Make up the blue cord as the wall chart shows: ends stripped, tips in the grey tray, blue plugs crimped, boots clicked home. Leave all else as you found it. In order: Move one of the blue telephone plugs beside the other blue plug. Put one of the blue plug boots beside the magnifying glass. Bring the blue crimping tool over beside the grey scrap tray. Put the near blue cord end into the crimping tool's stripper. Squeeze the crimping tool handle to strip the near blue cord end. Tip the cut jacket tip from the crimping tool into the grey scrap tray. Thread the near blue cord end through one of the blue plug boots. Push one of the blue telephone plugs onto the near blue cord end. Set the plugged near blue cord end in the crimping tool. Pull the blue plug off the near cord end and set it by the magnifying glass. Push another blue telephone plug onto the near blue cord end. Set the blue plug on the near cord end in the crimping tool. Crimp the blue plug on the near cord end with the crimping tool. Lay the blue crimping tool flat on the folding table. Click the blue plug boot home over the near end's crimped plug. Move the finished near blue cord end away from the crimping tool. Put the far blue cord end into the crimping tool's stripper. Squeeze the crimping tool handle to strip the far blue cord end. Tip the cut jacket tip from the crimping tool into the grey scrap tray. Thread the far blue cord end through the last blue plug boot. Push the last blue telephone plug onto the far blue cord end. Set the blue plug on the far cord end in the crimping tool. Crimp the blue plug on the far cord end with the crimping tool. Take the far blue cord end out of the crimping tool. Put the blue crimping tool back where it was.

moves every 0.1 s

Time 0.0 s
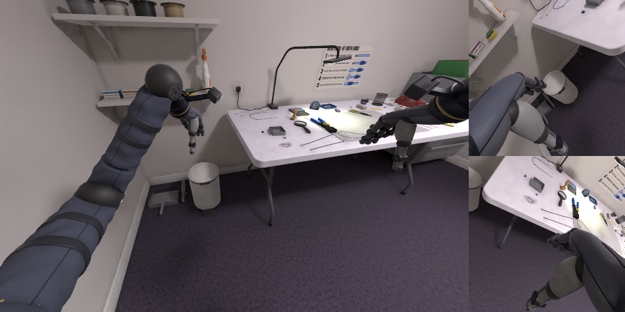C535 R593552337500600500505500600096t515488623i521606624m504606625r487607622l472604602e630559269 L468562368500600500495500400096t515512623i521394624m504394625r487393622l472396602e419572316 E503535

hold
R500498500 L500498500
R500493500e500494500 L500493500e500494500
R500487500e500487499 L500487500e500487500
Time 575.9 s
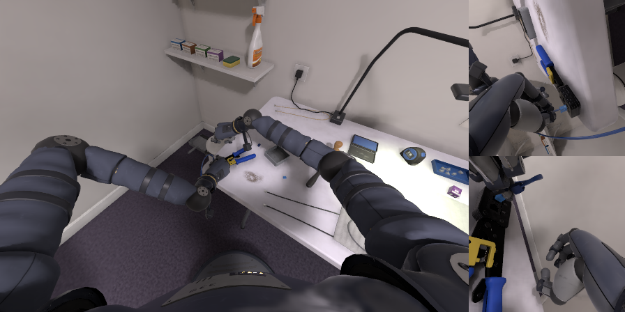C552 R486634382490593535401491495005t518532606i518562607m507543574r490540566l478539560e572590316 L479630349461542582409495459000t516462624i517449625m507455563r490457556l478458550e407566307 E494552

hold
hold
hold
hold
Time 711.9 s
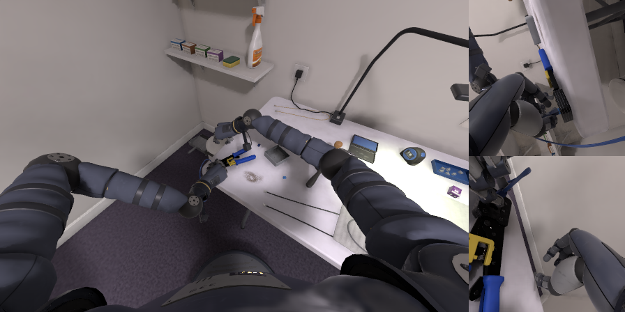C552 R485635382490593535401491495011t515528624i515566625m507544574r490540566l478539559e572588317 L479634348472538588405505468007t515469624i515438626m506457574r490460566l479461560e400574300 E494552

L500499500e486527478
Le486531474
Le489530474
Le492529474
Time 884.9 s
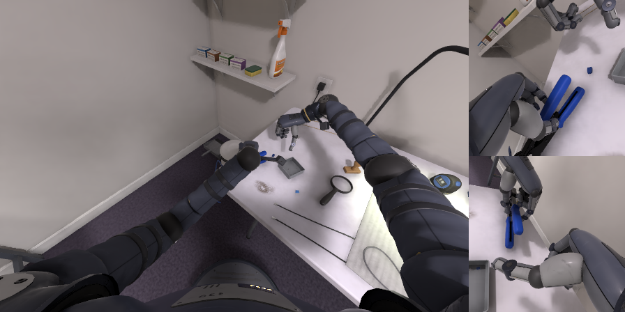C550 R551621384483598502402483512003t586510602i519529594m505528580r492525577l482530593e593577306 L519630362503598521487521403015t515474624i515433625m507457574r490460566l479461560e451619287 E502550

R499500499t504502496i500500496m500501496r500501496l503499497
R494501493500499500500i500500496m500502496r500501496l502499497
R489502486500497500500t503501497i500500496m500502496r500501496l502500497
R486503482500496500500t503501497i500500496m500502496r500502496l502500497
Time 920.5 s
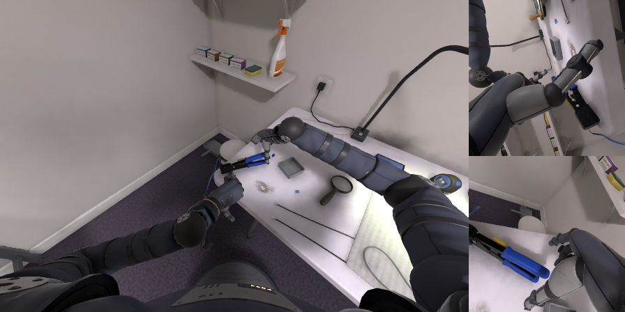C550 R529620365499600500469500595071t517488623i516605624m506544574r490540563l479537560e603583297 L495616326488542590401505484000t618461542i521455563m505460564r490463559l479462555e403619264 E502550

Rr500500502l500502500 Lt500502502i500501501m500499502r500499501l500500501
Rr500500502 Lt491518532i500505527m501497510r500498505l500499505
Lt472532557i499490553
Lt444539565i497454557r500499504
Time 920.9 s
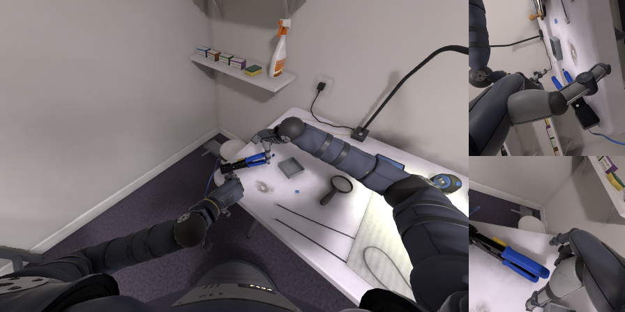C550 R529620365499600500469500595071t515488623i516605624m506544574r490540566l478539560e603583297 L495616326488542590401505484006t609480576i521460594m506458572r490461563l479461559e403619264 E502550

Lt415532547i495439531m500499502r500499503
Lt426518523i495453505
hold
Li499493498
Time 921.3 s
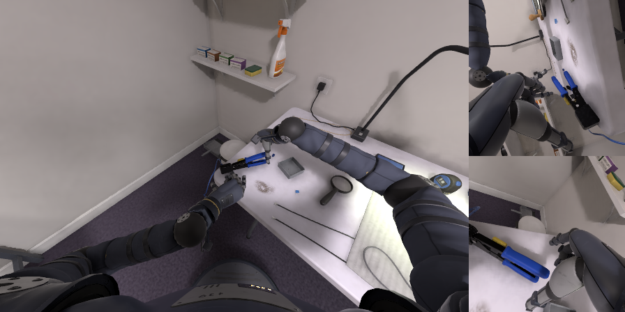C550 R529620365499600500469500595071t515488623i515605624m506544574r490540566l478539560e603583297 L495616326488542590401505484070t520512623i515397624m506457574r490460566l478461559e403619264 E502550

Lt495500500
Lt498500500i500499500
Li500499500
hold
hold
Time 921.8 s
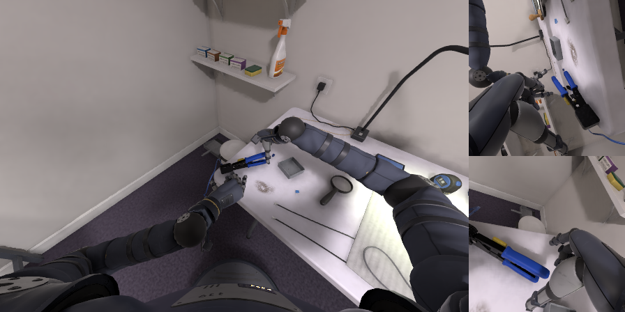C550 R529620365499600500469500595071t515488623i516605624m506544574r490540566l478539560e603583297 L495616326488542590401505484072t515512623i515394624m506457574r490460566l479461560e403619264 E502550

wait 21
R500500502t499506502i499488502 Lt500494501i500506502
R500501504t499511501i499482498 Lt500489501i500512502
R500503503t500513501i500485496 Lt500487501i500512501
R501505501t500511498i500488486 Lt500488500i500511500
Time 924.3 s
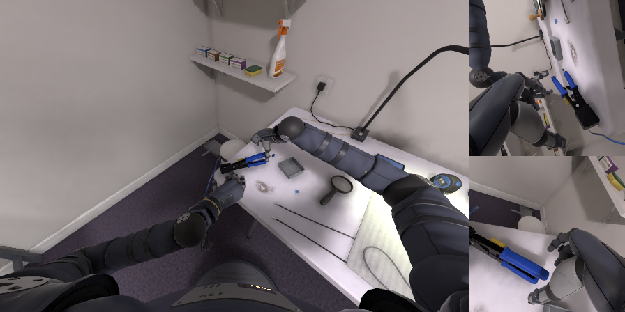C550 R529621366499600500469500595051t515499625i515588622m506544574r490540566l478539560e603583297 L495616326488542590401505484055t515501624i515406626m506457574r490460566l479461560e403619264 E502550

R501508500t500509493i501489485 Lt500488500i500510500
R500510500t500511486i501492489 Lt500488500i500511500
R500513499t501510485i501497496 Lt500488500i500510500
R500515499t500508493i500499499 Lt500489500i500511500
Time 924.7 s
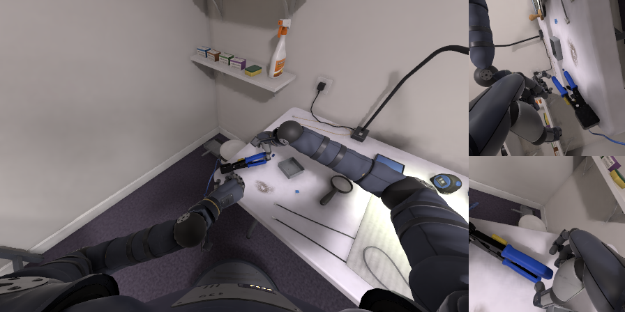C550 R529625366499600500469500595031t516513612i516576608m506544574r490540566l478539560e603585296 L495616326488542590401505484033t515486625i515420626m506457574r490460566l479461560e403619264 E502550

R500515500t500508499i501492498m500500498r500501498l501500498 Lt500491500i500512500
R500515500t500502497i500499500m500500501r500501500l501500500 Lt500491500i500512500
R500513500m500500501r500500501 Lt500492500i500507500
R500509500l500500501 Lt500497500i500504500
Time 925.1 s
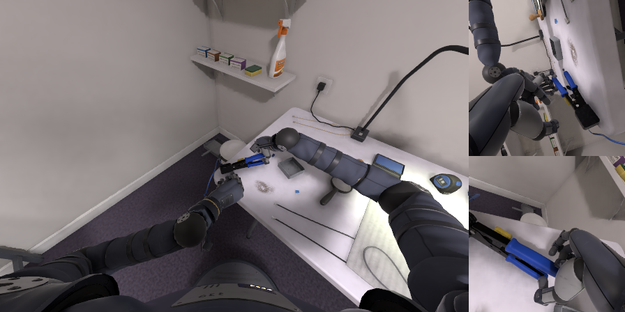C550 R529632366499600500469500595025t516518607i516574607m506544574r490540566l479539559e602588295 L495616326488542590401505484015t515475625i515433626m506457574r490460566l479461560e403619264 E502550

R500507500t500500499 Li500502500
R500505500 Lt500498500
hold
hold
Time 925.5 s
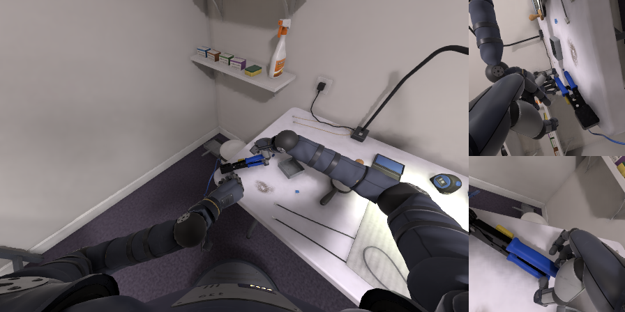C550 R529634366499600500469500595025t516518606i516575608m506544574r490540566l479539560e602589294 L495616326488542590401505484012t515472625i515435626m506457574r490460566l479461560e403619264 E502550

hold
Rt501503500i501496500
Rt501504500i501495500
Ri501495500
Rt500503500i500495500
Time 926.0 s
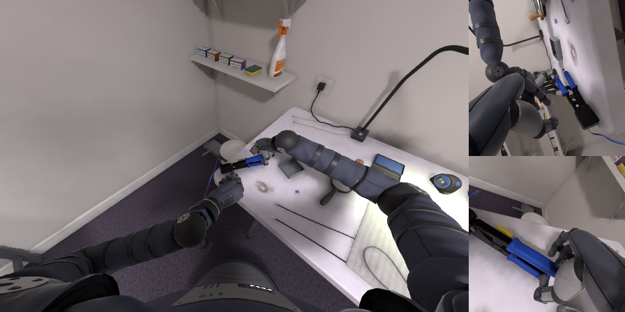C550 R529634366499600500469500595020t517522606i517570608m506544574r490540566l479539560e602589294 L495616326488542590401505484011t515472625i515435626m506457574r490460566l479461560e403619264 E502550

Ri500495500
Rt500503500i500495500
Rt501503500i501495500
Rt501504500i501495500
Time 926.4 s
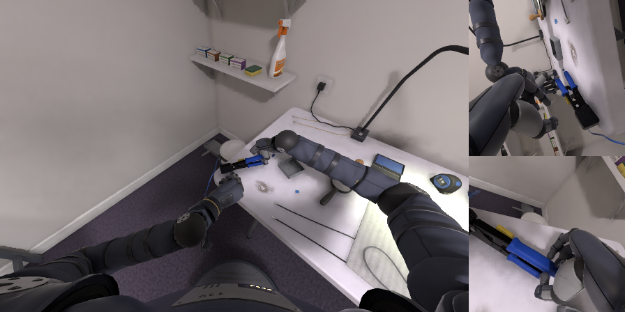C550 R529634366499600500469500595013t517525606i518564608m506544574r490540566l479539560e602589294 L495616326488542590401505484011t515472625i515435626m506457574r490460566l479461560e403619264 E502550

Rt501504500i501495500
Rt500504500i500495500
Rt499498500i500495500
Rt500500499i500499499
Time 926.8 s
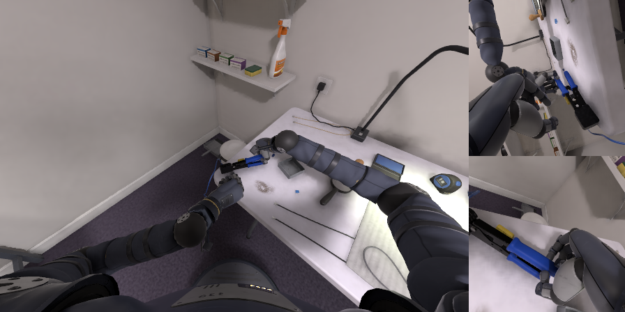C550 R529633366499600500469500595008t517528607i518559608m506544574r490540566l479539560e602589294 L495616326488542590401505484011t515472625i515435626m506457574r490460566l479461560e403619264 E502550

R500501500t500503498i500498498m500500498r500500498l500500498
Rm500500497r500500497
Rt500504499m500500497r500500497l501500497
Rt500502500i500497499m500500497r500500497
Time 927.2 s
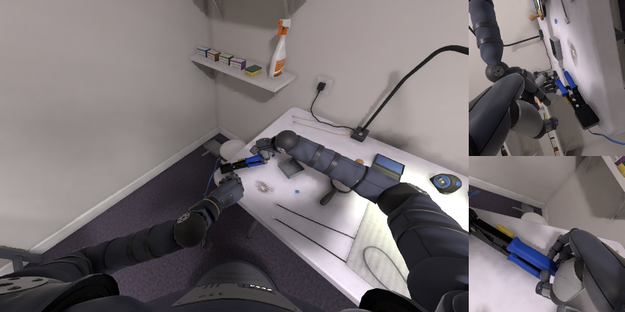C550 R529634366499600500469500595007t517530606i518560607m506544571r490540563l479539557e602589294 L495616326488542590401505484011t515472625i515435626m506457574r490460566l479461560e403619264 E502550

Rm500500497r500500497l501500498
Rm500500497l500500498
hold
Rm500500498r500501498l500501498
hold
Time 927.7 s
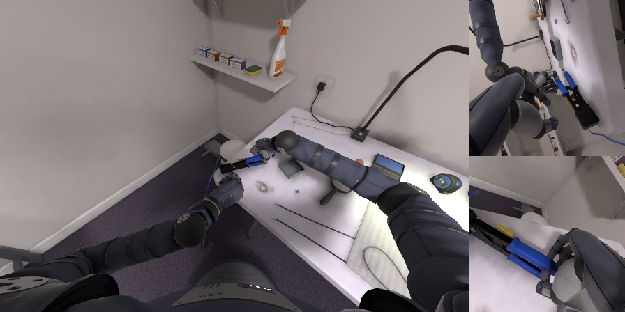C550 R529634366499600500469500595007t517530606i518560608m506544567r490540560l479540554e602589294 L495616326488542590401505484011t515472625i515435626m506457574r490460566l479461560e403619264 E502550

hold
Ri500498499
Rt500500499i500499500m500500501r500500501l500499501
Rt500498500i500501500
Rt500497500i500503500
Rt500496501i500504500
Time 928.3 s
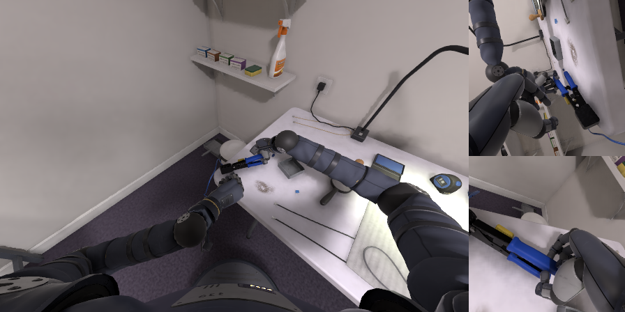C550 R529634366499600500469500595010t517527606i518563608m506544567r490540560l478539554e602589294 L495616326488542590401505484011t515472625i515435626m506457574r490460566l479461560e403619264 E502550

Rt499492501i499510500m500500502r500500502l500500501
Rt498490501i498513500m500500503l500500502
Rt498493500m500501505r500500504l501499502
Rm500501506l501499502
